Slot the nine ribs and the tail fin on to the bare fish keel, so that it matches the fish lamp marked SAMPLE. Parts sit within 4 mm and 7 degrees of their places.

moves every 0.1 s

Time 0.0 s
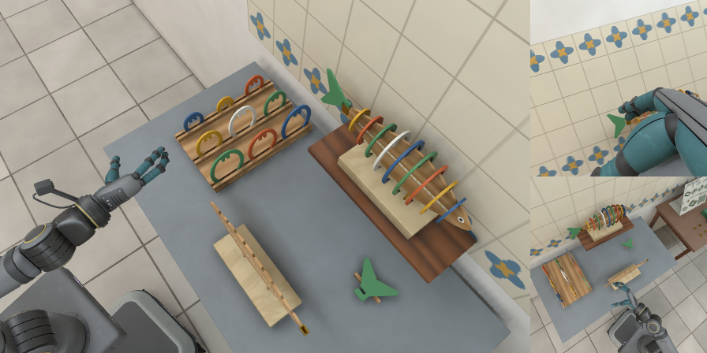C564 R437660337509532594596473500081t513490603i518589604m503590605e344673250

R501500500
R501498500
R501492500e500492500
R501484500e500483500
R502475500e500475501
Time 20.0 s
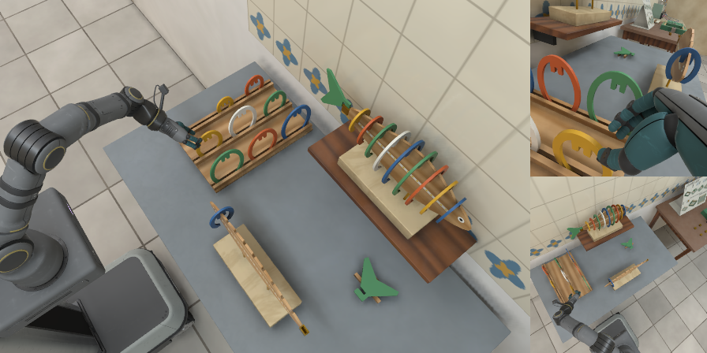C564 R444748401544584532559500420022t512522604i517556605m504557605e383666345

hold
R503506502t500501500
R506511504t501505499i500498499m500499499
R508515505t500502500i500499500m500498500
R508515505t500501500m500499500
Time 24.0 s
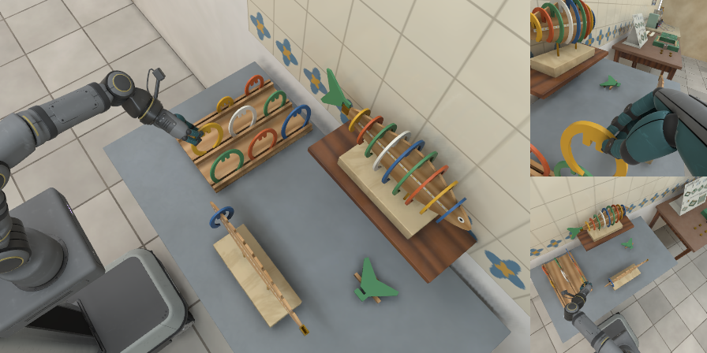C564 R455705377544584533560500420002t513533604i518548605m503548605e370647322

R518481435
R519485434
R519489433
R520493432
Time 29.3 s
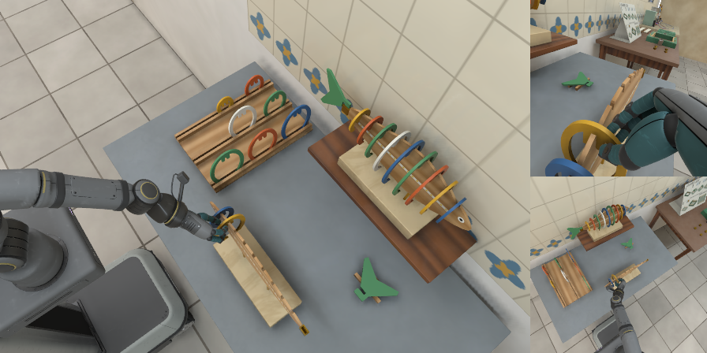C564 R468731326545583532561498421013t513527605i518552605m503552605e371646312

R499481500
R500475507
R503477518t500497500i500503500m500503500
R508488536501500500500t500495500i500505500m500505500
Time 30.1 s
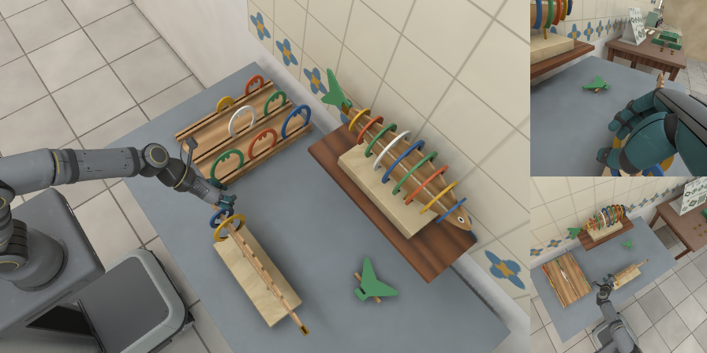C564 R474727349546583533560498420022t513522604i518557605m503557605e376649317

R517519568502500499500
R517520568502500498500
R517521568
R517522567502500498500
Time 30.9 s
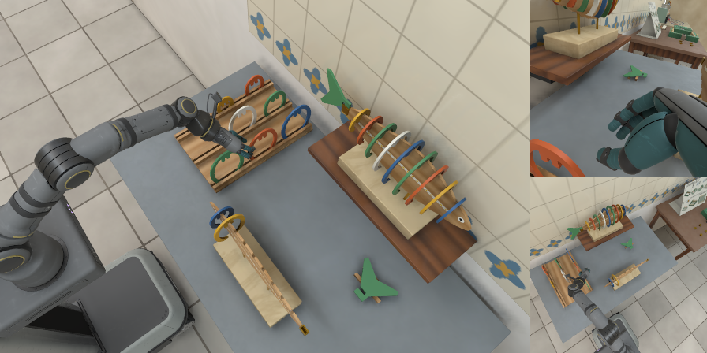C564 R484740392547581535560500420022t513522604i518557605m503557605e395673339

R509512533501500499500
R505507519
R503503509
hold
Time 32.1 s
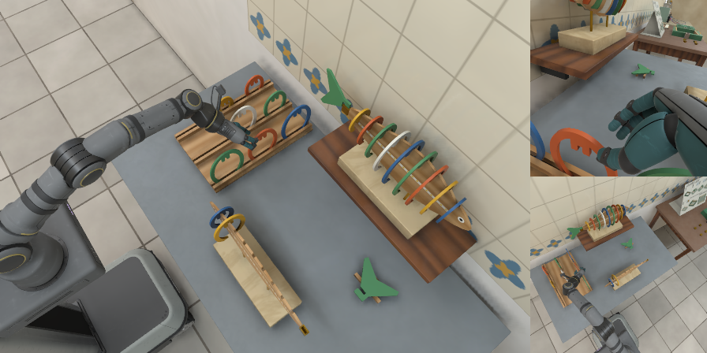C564 R486743398548580536560500420022t513522604i518557605m503557605e397682345

hold
R504505501t500503500i500498500m500497500
R507511504m500499500
R509515506t501507498i500496499m500498499
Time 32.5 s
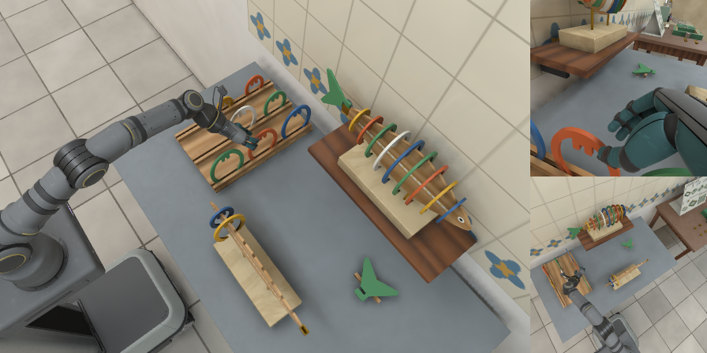C564 R487745399548580536560500420018t513525604i518555605m503555605e398684346

R509514506t500501500i500499500m501500500
R507510504t500504499i500498500m500498500
R504506502t500504500i500498500m500498500
R502503501t500499500i500499500m500499500
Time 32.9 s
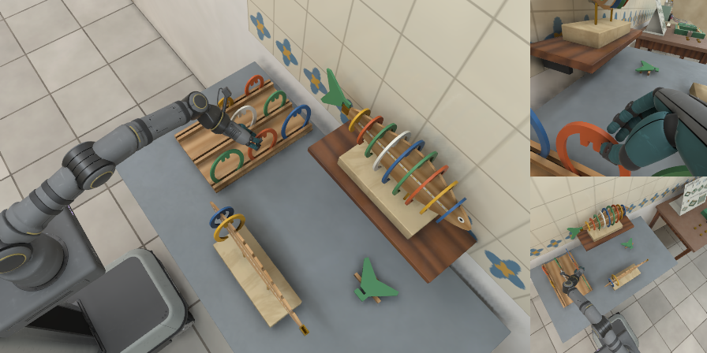C564 R489748401548580536560500420011t513529604i518553605m503553605e399690347

Rt500497501
hold
Rt500501500i500498500m500498500
Rt500505500i500496500m500496500
Rm500496500
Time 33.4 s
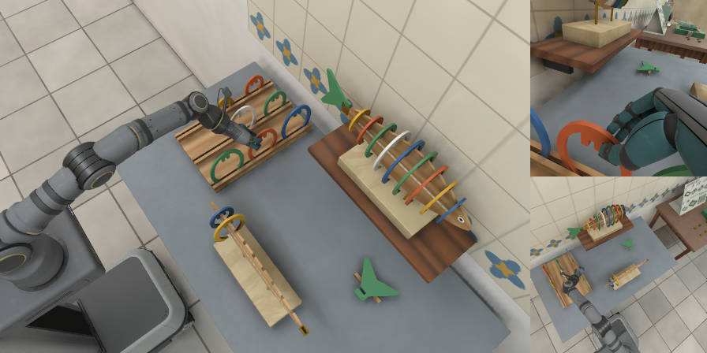C564 R489748401548580536560500420011t513528604i518551605m504552605e399691348

Rt500504500i500496500m500496500
Rt500504500i500496500m500496500
Rt500504500i500496500m500496500
Rt500499500i500499500m500495500
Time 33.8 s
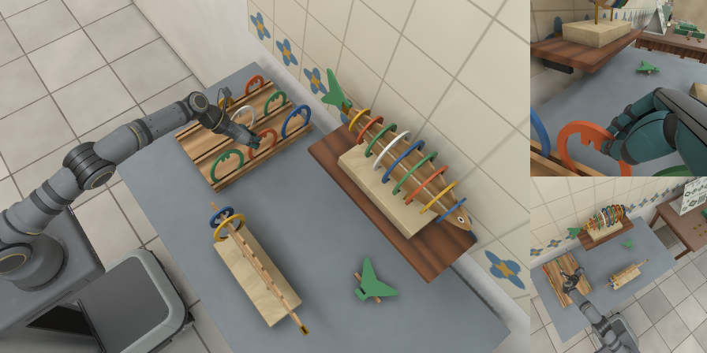C564 R489748401548580536560500420004t513531605i518547606m504547605e399691348

Rt500504498i500498499m500500499
Rt500507497i499497498m500500499
hold
Ri500496499m500498499
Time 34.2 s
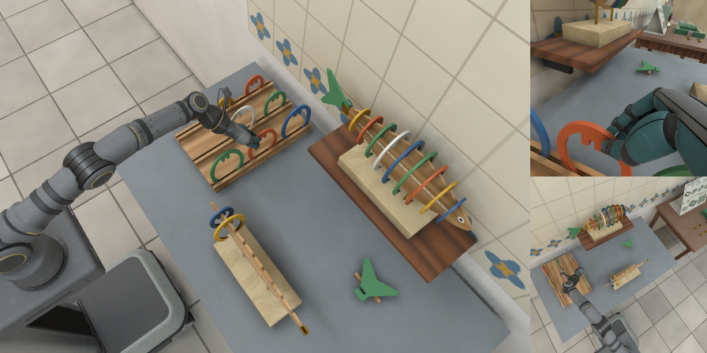C564 R489748401548580536560500420003t513532604i517547605m503548605e399691348

hold
hold
R500490499t501506499
R500480499
R500469499
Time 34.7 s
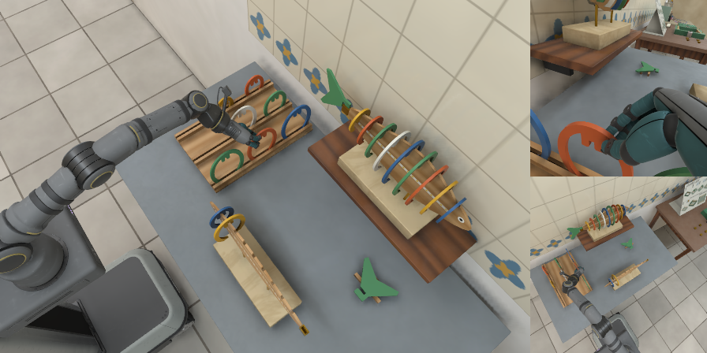C564 R489746401548580536560500420003t513532604i518547605m503547605e399690347

R500461498
R499451493
R498443485
R496438475
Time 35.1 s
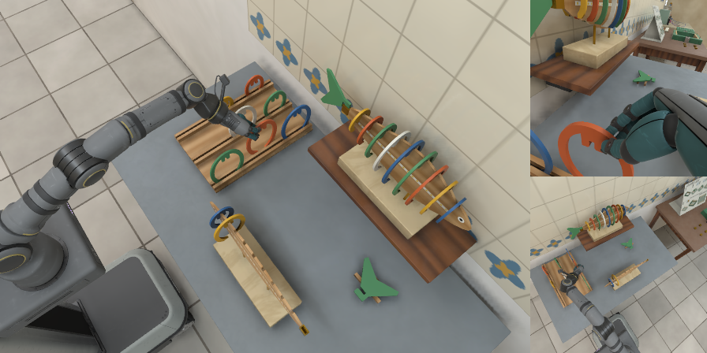C564 R489731399548580536560500420003t513532605i518547605m503547605e397682344

R494439465
R492442456
R490446450
R489450446
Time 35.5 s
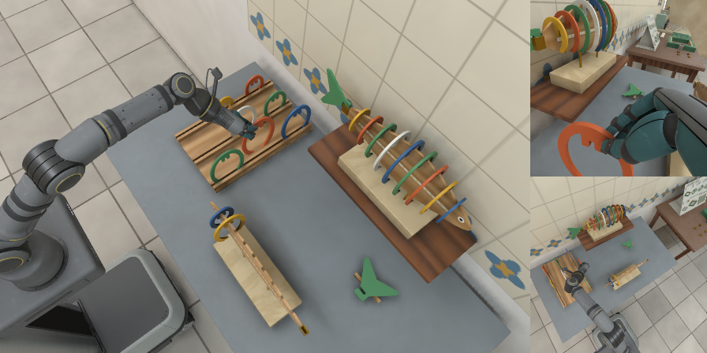C564 R487712386548580536560500420003t513532605i518547605m503547605e393666333

R489454443
R489457440
R489461438
R488464436
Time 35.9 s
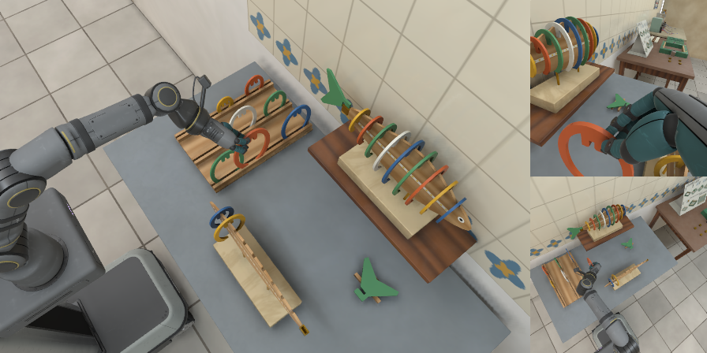C564 R483698367548580536560500420003t513532605i518547605m503547605e383653321

R488467435
R488471433
R488475432
R487480430
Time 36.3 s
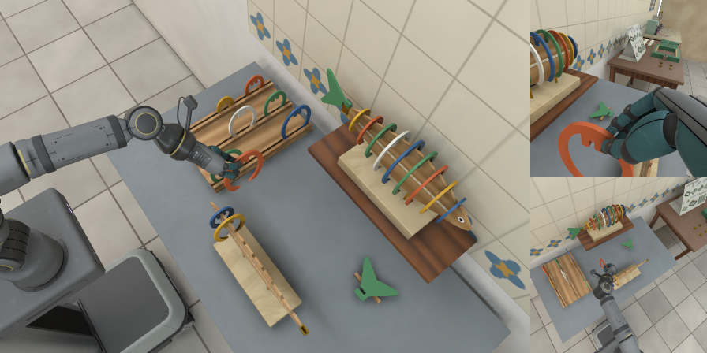C564 R479688346548580536560500420003t513532605i518547605m503547605e370646312

R487486430
R488496434
R489507441
R492516458
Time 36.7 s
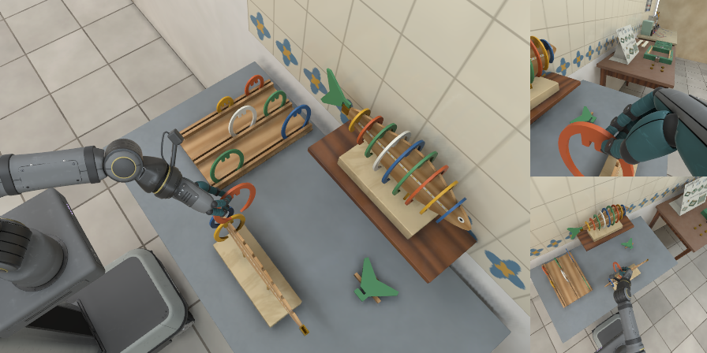C564 R475685324548580536560500420003t513532605i518547605m503547605e359643309

R496520474
R498516488
hold
hold
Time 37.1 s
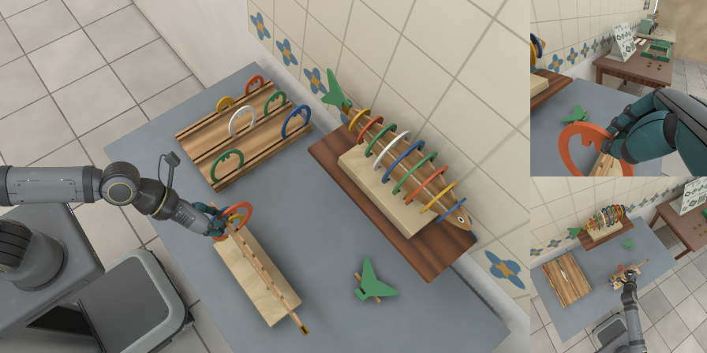C564 R474691317548580536560500420003t513532605i518547605m503547605e357643309

hold
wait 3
R501501501
hold
hold
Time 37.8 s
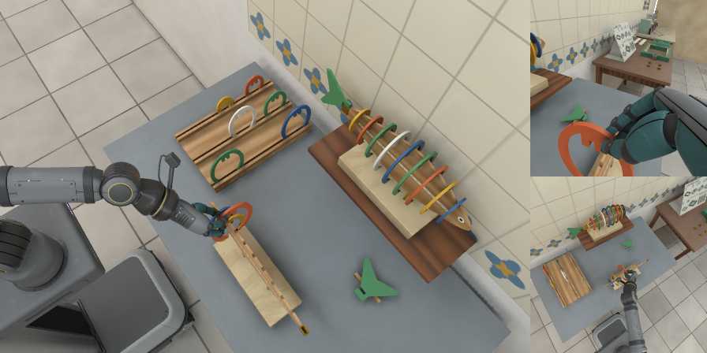C564 R473691317548580536560500420003t513532605i518547605m503547605e357643309

hold
R501506500502501498500
R501513500503501496500
R500527500503501496500
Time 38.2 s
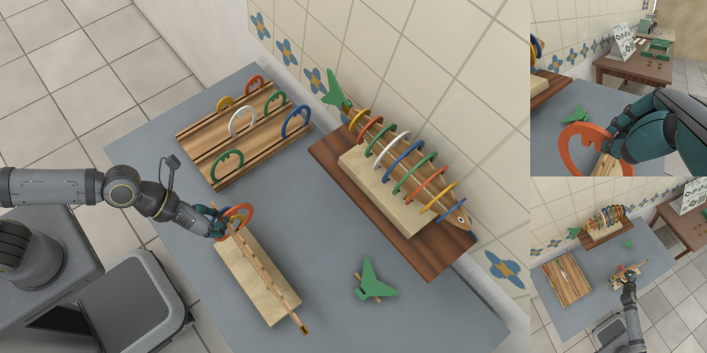C564 R474693317550578537559500419003t513532605i518547605m503547605e357643309

R500540500
R500552501
R500557502
R500555502
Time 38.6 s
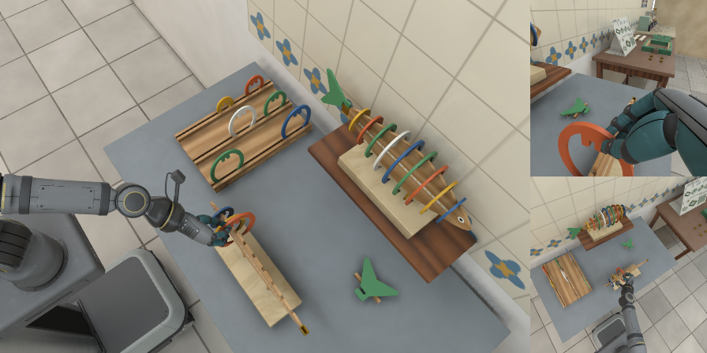C564 R474710317552577537559500419003t513532605i518547605m503547605e361643308

R500549501
R500539501
R500530500
R500523501
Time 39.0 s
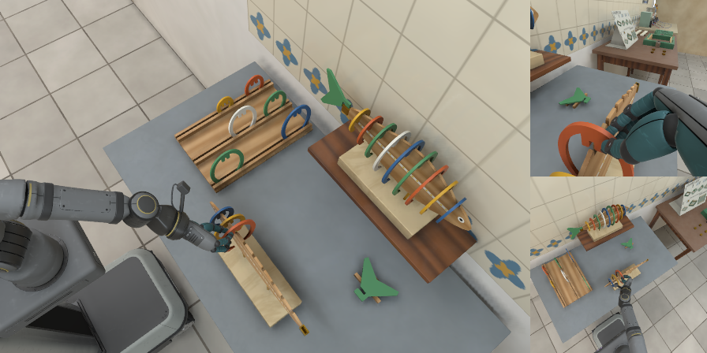C564 R474722318552577538559500419003t513532605i518547605m503547605e367645308

R500518500
R501511500
hold
hold
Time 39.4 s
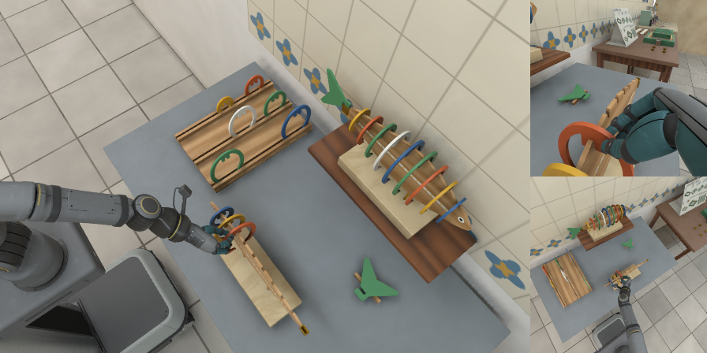C564 R474726318552577537559500419003t513532605i518547605m503547605e370646308

hold
hold
R500504500
R500507500
R500507500
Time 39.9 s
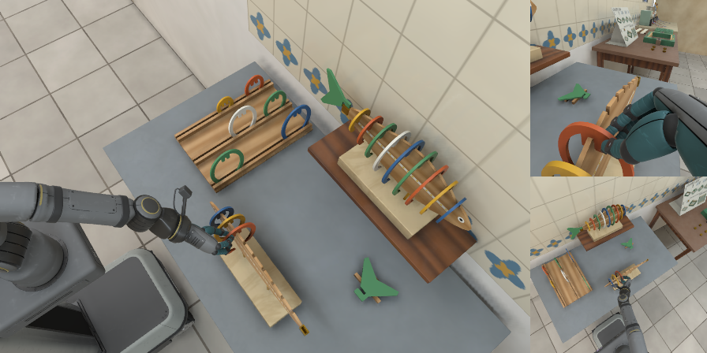C564 R474727318552577537559500419003t513532605i518547605m503547605e371646308

Rt501505499i499497499m500499500
R501502500t500502500i500499500
Rt500499500i500501500m500501500
Rt500499500i500501500m500501500
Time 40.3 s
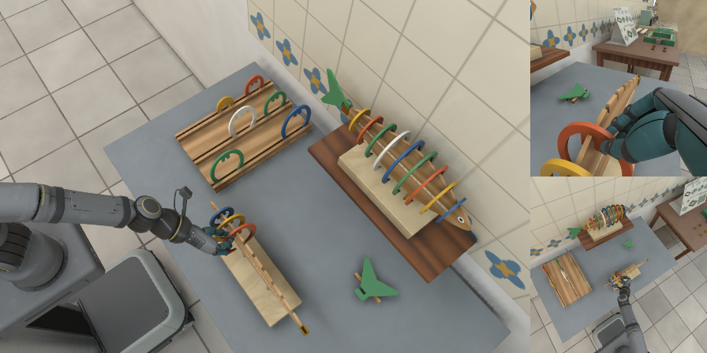C564 R474728318552577537559500419005t513531605i518548606m503548605e372646308

Rt500498500i500502500m500502500
Rt500497500i500503500m500503500
R500500500t500496500i500504500m500504500
Rm500502500
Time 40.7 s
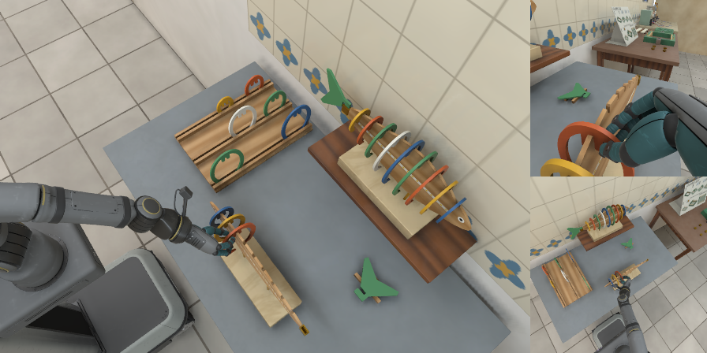C564 R474728318552577537559500419011t513528605i518551606m503552605e372646308

hold
hold
hold
hold
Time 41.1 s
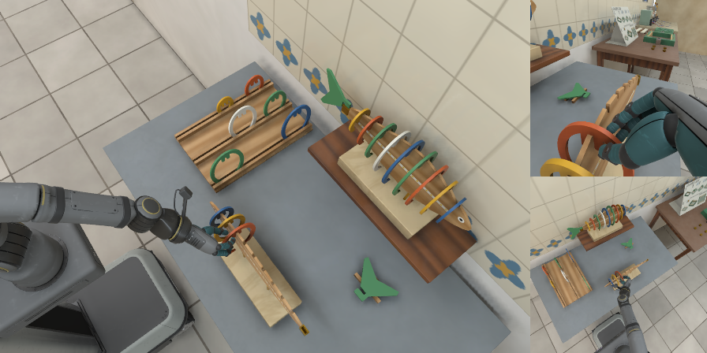C564 R474728318552577537559500419013t513526605i518552606m503552605e372646308

hold
hold
hold
R500498500
R499490499
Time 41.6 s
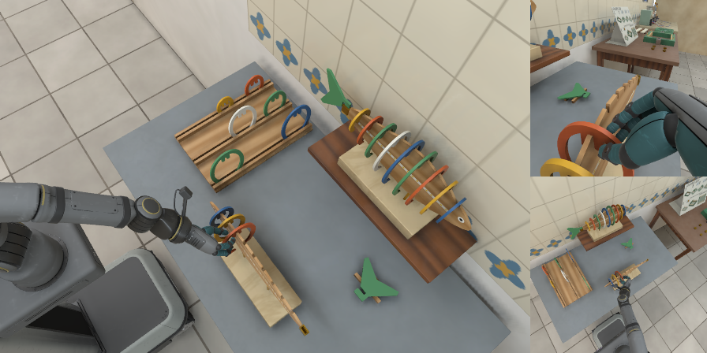C564 R474728318552577537559500419013t513526605i518552606m503552605e371646308

R498481500t500499500i500501500m500502500
R495475507t500496500i500504500m500505500
R493475519499500501500
R489484538
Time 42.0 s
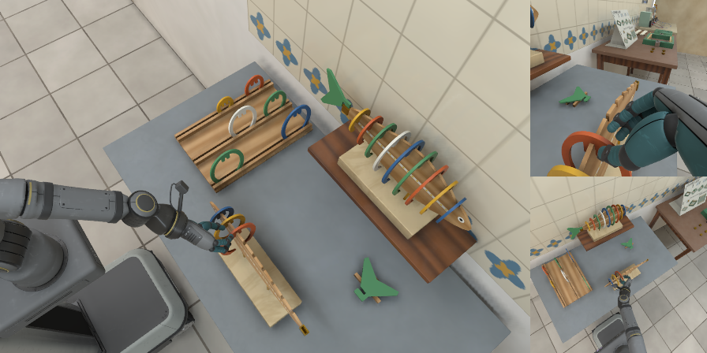C564 R472721319552577537559500419019t513524605i518555606m503556605e367645308

R487495555498500502500t500498499
R486505566498499503500
R486511570498499503500
R486515571498499504500
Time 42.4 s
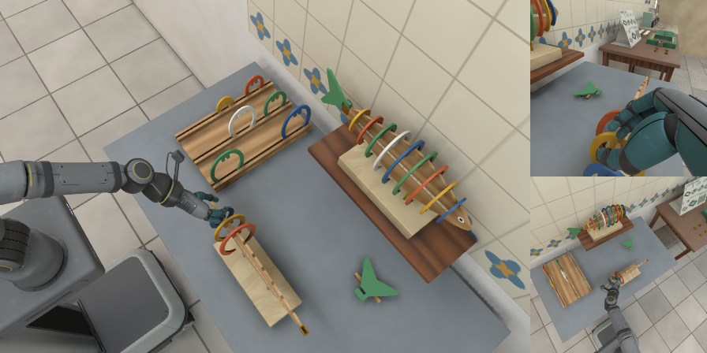C564 R468721339549579536559500419022t513522604i518556606m503557605e368645312

R486518571498500504500
R486521570498500504500
R486524568498500503500
R487526563498499502500
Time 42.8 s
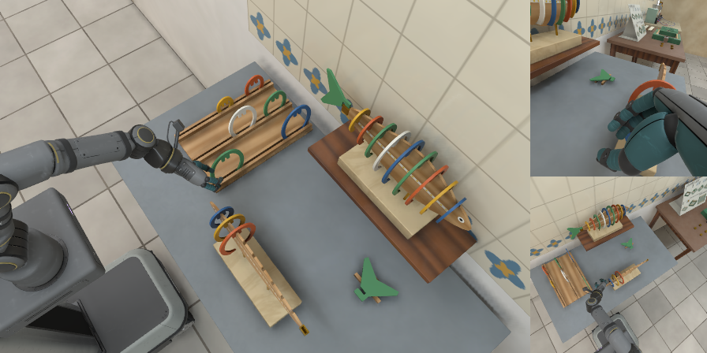C564 R463728362546582534559500419022t513522604i518556606m503557605e377650319

R489528556498499502500
R492527542
R495524528
R497516514500500501500
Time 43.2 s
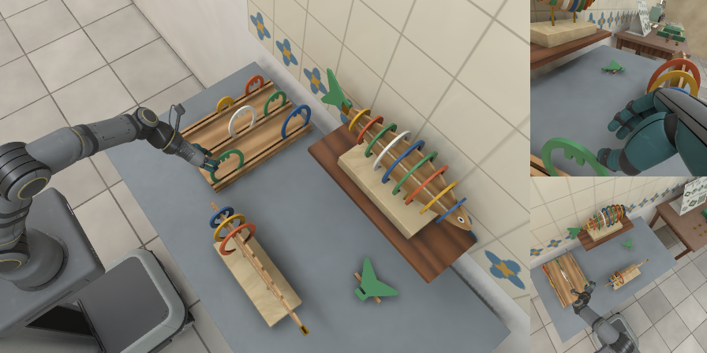C564 R460737377544584532559500420022t513522604i518556606m503557605e385656327

R499508506
hold
hold
hold
R503505502t500502500i500499500m500499500
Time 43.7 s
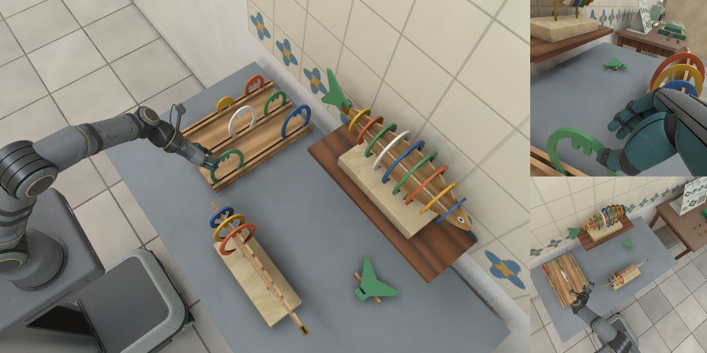C564 R459739379544584532559500420022t513522604i518556606m503557605e386658328

R506511503t500504499i500496499m500498499
R508515505t500502500i500497500m500498500
R508514505i500498500m500499500
R506511504t501504500i499497499m500499500
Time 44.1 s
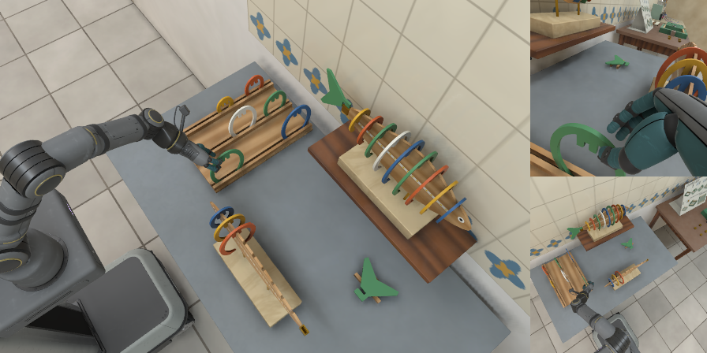C564 R461743380544584532559500420018t513524604i518553605m503555605e389661330

R504507503t500499501i500499500m500501500
Rt500502500i500497500m500499500
Rt500500501i500501500m500498500
R501500499i500501500
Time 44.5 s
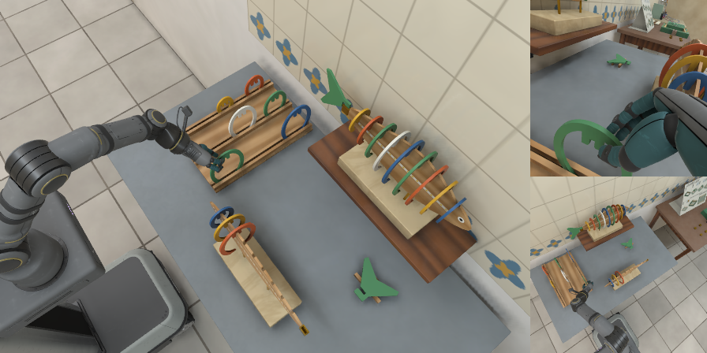C564 R462745381544584532560500420015t513526604i518551605m503554605e390662331

R501500499t500502500i500497500m500498500
Rt500506499m500495500
Ri500495500
Rt500505500i500495500m500495500
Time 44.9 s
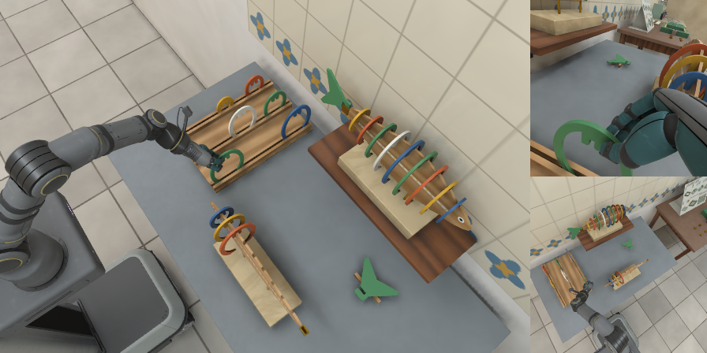C564 R463745381544584532560500420007t513530604i518548605m503550605e390662331

Rt500503500i500495500m500495500
Rt500498500i500499500m500495500
Rm500497500
Rt500506498i500496498m500500499
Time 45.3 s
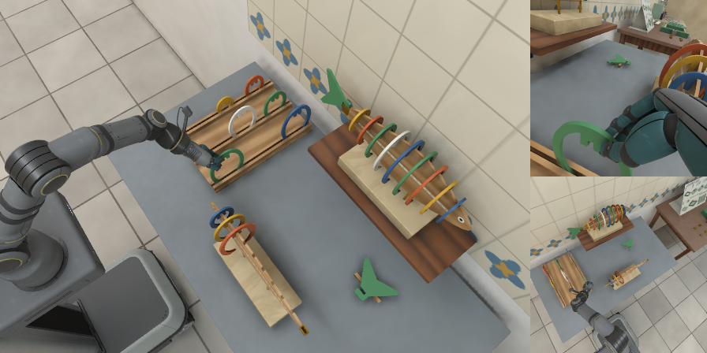C564 R463745381544584532560500420005t513528605i518546605m503545606e390662331

Rt501510497i499495498
hold
Rt500507498m500499499
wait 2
R500490500
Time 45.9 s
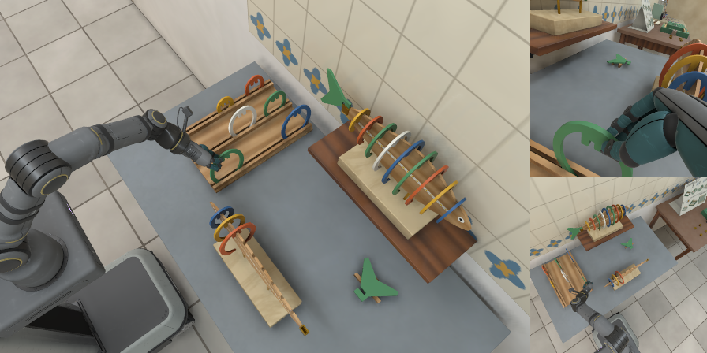C564 R463745381544584532559500420003t512531604i517546605m503547605e390662331

R500480500
R500469499
R501462499
R501452498
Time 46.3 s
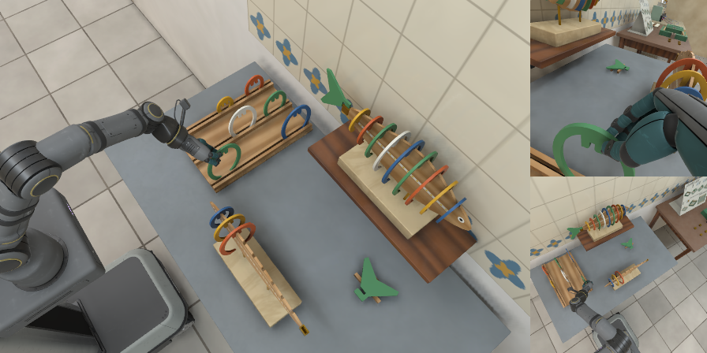C564 R463735381544584532559500420003t512531604i517546605m503547605e387659329

R501443497
R502435493
R502431489
R504430484
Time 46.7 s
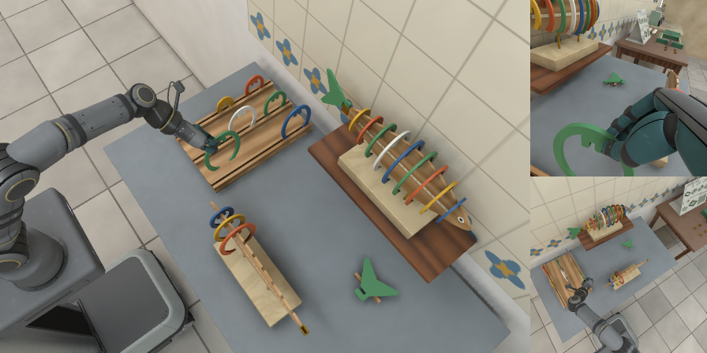C564 R463714379544584532560500420003t512531604i517546605m503547605e381653324

R505432478
R508435470
R510439463
R511446454
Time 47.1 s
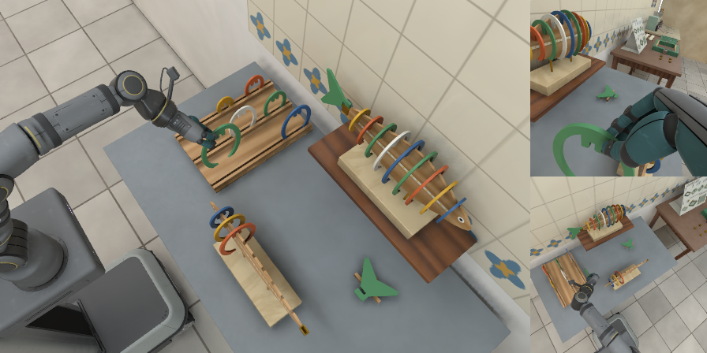C564 R466693369543584533560500420003t512531604i517546605m503547605e374648318

R513454447
R515464440
R516473436
R517483432
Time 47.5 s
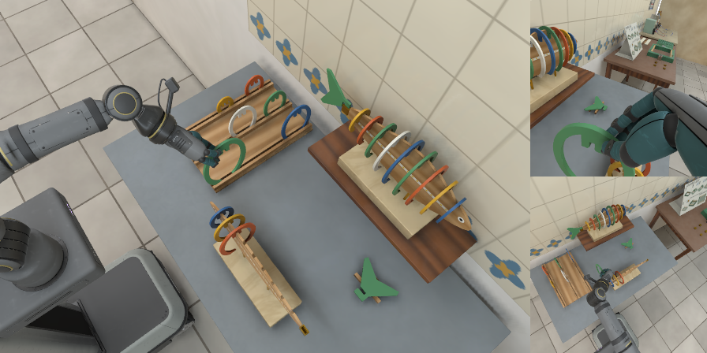C564 R470682349543584533560500420003t512531604i517546605m503547605e367645313

R517491431
R518499430
R518505431
R517510434
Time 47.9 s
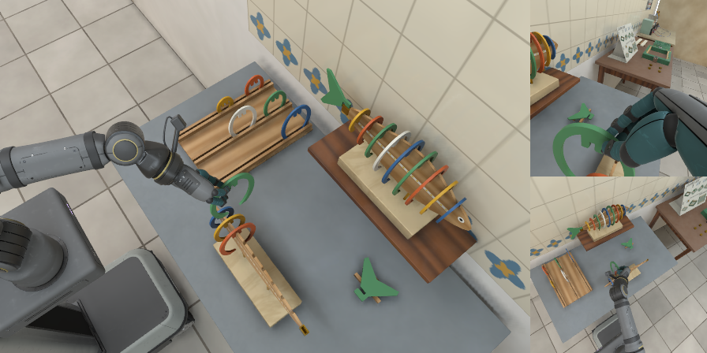C564 R476681327543584533560500420003t512531604i517546605m503547605e363644309

R515512440
R512512452
R509510465
R505507479
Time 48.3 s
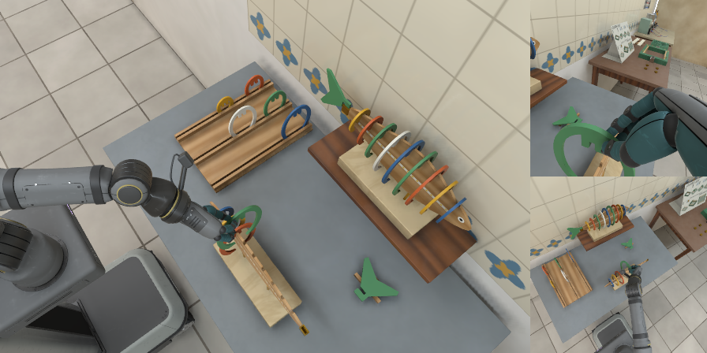C564 R479685312544584533560500420003t512531604i517546605m503547605e364644307

hold
hold
hold
hold
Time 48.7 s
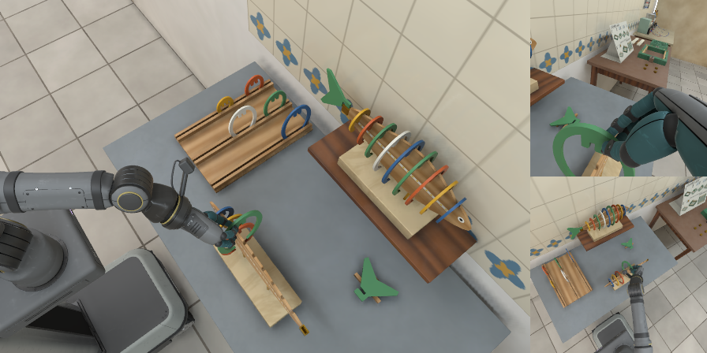C564 R480686310544584533560500420003t512531604i517546605m503547605e364644307

R501505501501503497500
R500513501502506495500
R500528501t502506499i500494498m500499500
R500542500
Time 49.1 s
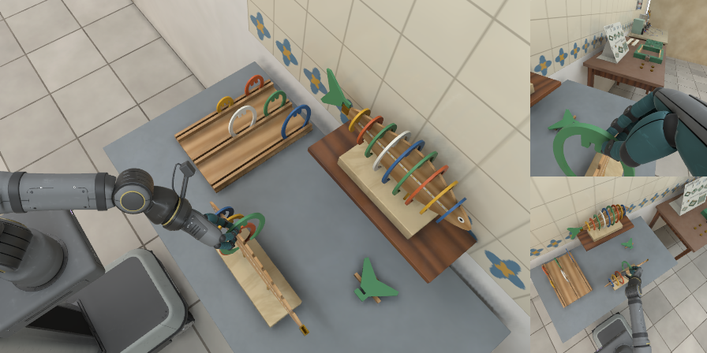C564 R480691310549581532556499417003t512531604i517545605m503547605e363644307

R501555500
R501562501
R500561501
R500556501
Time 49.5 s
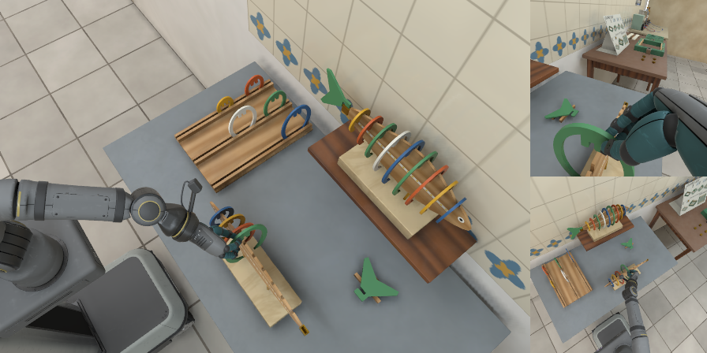C564 R480710310549581531555499417003t513531605i517545605m503547605e368645307

R499545500
R500535501501500500500
R500526500
R500520500
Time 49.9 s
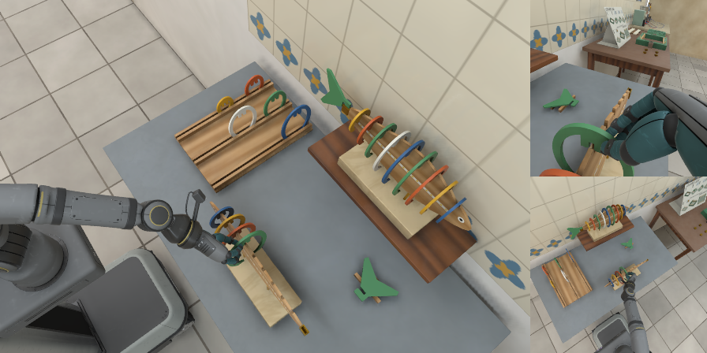C564 R480722310549581532555499417003t513531605i517545605m503547605e373647307

R500513500
hold
hold
hold
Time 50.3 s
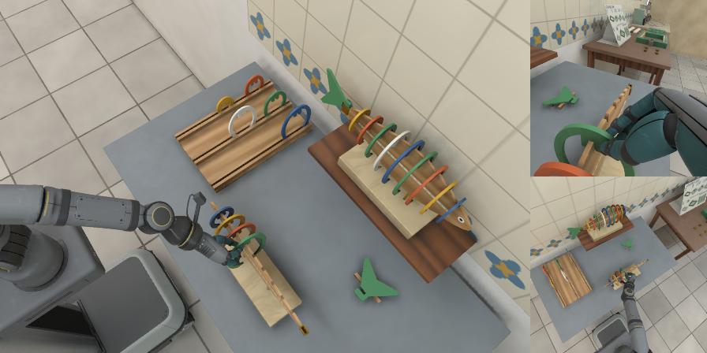C564 R480724310549581532555500417003t513531605i517545605m503547605e374647307

hold
R501502500501500501500
R501504499502500501500
R501505499503500501500
R501505499503501501500
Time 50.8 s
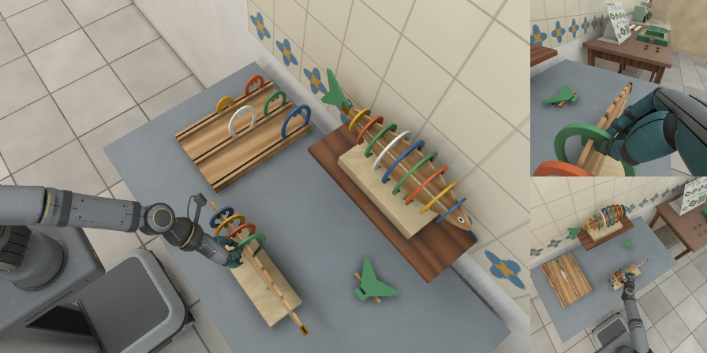C564 R480725310548581533555501417003t513531605i517545605m503547605e375647307

hold
Rt501505499i500496499
R500501500t500502500i500499500m500499500
Rt500499500i500501500m500501500
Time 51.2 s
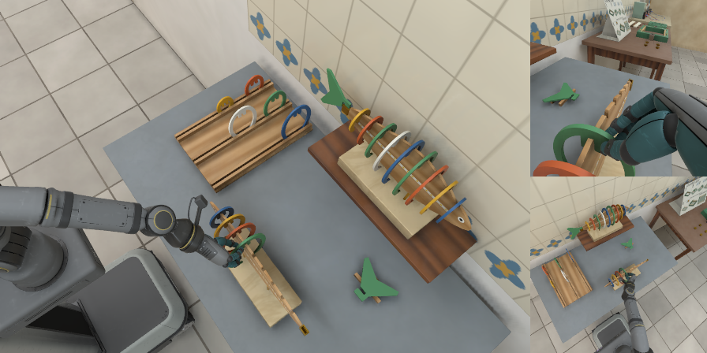C564 R480726310548581534554503416003t513530605i518545606m503547605e375648307

Rt500499500i500501500m500502500
Rt500498500i500502500m500503500
Rt500498500i500503500m500503500
Rt500496500i500504500m500503500
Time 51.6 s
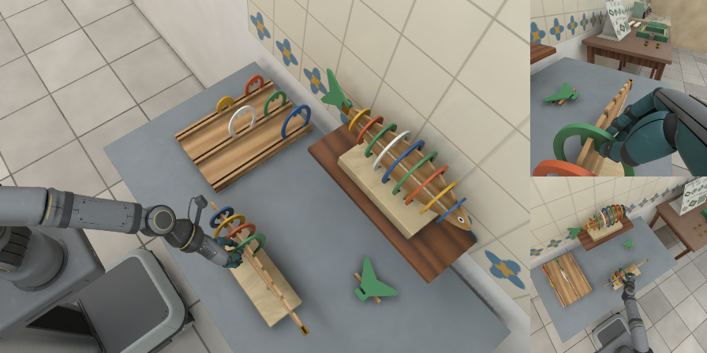C564 R480726310548581534554503416008t512528605i518548606m503550605e375648307

Rt500498500i500504500
hold
Ri500502500
hold
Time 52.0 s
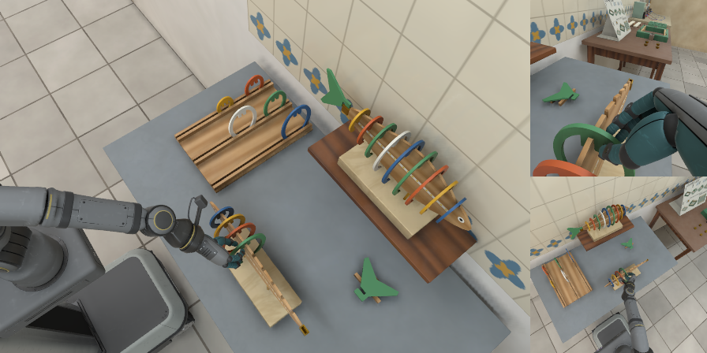C564 R480726310548581534554503416013t512526605i518551606m503552605e375648307

hold
hold
hold
R499490499t500500499
